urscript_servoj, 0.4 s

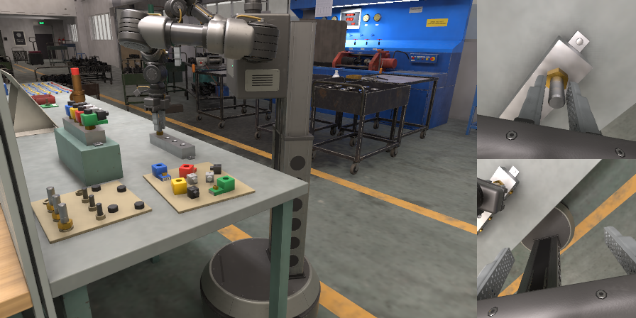R joints 127 34 -85 142 -79 38 -156, 335 -194 1163, 0 0 -100, 0 -100 0, 110. L joints 97 -8 -107 99 -72 4 164, 416 -46 922, 0 0 -100, -54 -84 0, 26. Torso joints 760. Base. Camera 269 1306 1253, -12 -94 -33, -99 13 0
servoj([2.2176, 0.5850, -1.4891, 2.4807, -1.3721, 0.6681, -2.7240]) # right
rq_move(0) # right
servoj([1.6845, -0.1438, -1.8610, 1.7231, -1.2540, 0.0616, 2.8568]) # left
rq_move(195) # left
set_torso([0.760])
set_base([0.000, 0.000, 0.0000])

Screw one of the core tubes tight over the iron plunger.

servoj([1.6839, -0.1437, -1.8621, 1.7205, -1.2526, 0.0625, 2.8504]) # left
rq_move(229) # left
set_base([0.000, 0.000, 0.0005])
